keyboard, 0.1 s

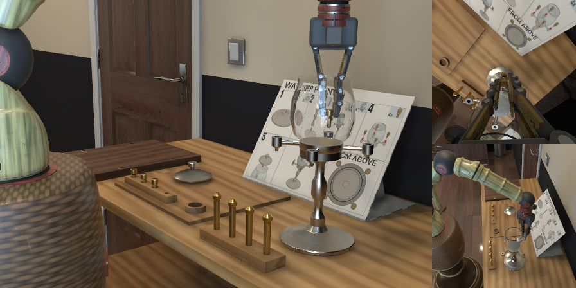R 235 185 1140, 1 100 1, 99 -1 -15, 14. Camera 446, 0 23 97, 100 0 0

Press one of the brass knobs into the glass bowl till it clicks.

> f3 x14
